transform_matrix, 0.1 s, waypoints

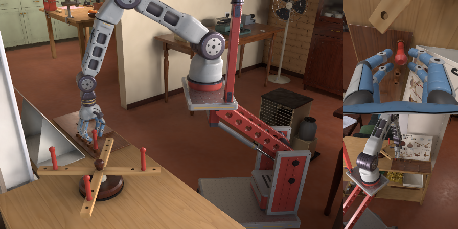R 744 169 829, 0 0 -100, 71 70 0, 34, tips 19 -25 147, 18 25 146, -18 24 147, -18 -25 147. Base. Camera 471 1413 1548, -6 -89 -45, -100 6 1
matrix: -0.702 0.712 0.000 0.744 0.712 0.702 0.001 0.169 0.000 0.000 -1.000 0.829; gripper: 0.034; thumb: 0.019 -0.025 0.147; index: 0.018 0.025 0.146; middle: -0.018 0.024 0.147; ring: -0.018 -0.025 0.147
base: 0.000 0.000 0.000

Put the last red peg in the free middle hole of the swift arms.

matrix: -0.702 0.712 0.000 0.744 0.712 0.702 0.001 0.169 0.000 0.001 -1.000 0.829; gripper: 0.024; thumb: 0.019 -0.020 0.147; index: 0.018 0.021 0.146; middle: -0.018 0.019 0.147; ring: -0.018 -0.020 0.147
